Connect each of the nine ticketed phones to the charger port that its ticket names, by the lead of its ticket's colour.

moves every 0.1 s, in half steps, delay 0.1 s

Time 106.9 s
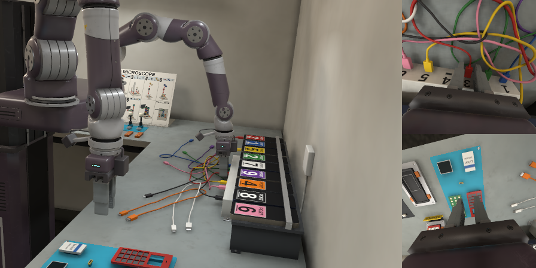C515 R456600441500600500516500599025e443475457 L530626581507600499515500599025e496505584

L475432493501506504500
L462420481501516504503
L447442452501534504500
L435474423502552505500
L427494405502564505500
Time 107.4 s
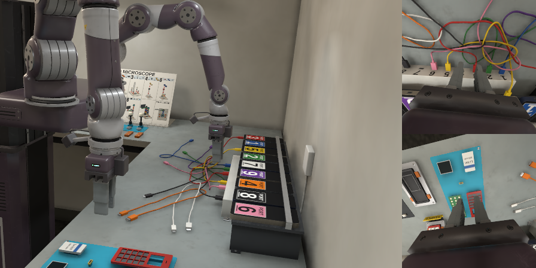C515 R456599441500600500516500599025e443475457 L520612572504600499537500593028e489491577

L425498403502566505500
L425500405501566504500
L425500405501566503500
L425500403499566502500
L425498403499566502500
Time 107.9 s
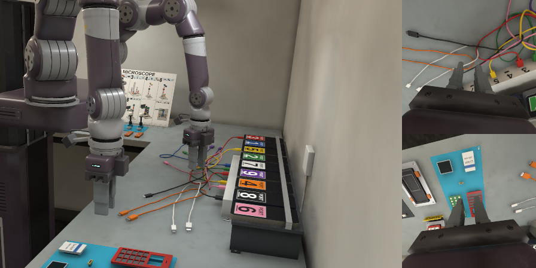C515 R456600441500600500516500599025e443475457 L502612546501600500582499557028e480489558

L427500403497566501500
L427500403497566501500
L427500405497566501500
L425498403498566499500
L425498405500566500500
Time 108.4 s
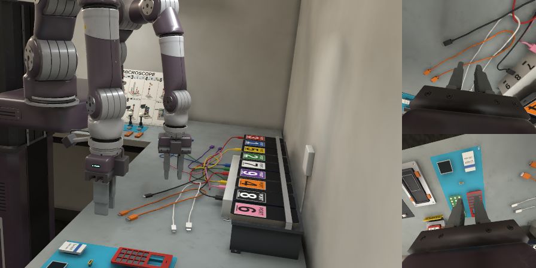C515 R456600441500600500516500599025e443475457 L484612521500600500600500502028e467489540

L425498405499566502500
L425500405499566502500
L429502406497564501500
L439508420497556501500
L452516437497542501500
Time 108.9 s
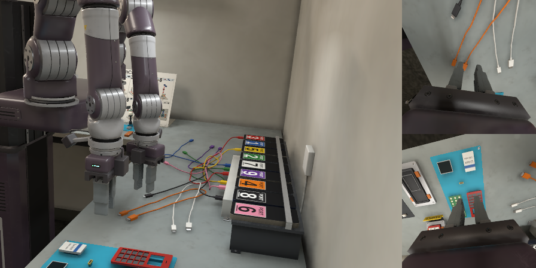C515 R456600441500600500516500599025e443475457 L467613498500600500586500449028e453494527

L472526465497524501500
L487528487497510501500
L496518499
hold
hold
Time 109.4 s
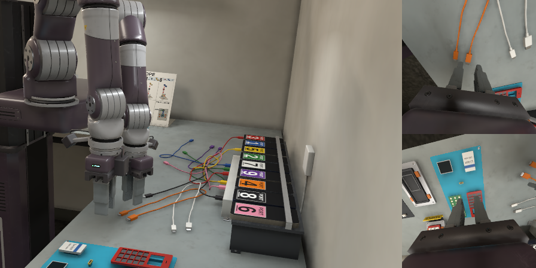C515 R456600441500600500516500599025e443475457 L463618493499600499580500440028e451499523

hold
hold
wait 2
L502522511500502500500
L506544519
L507558517500502500500
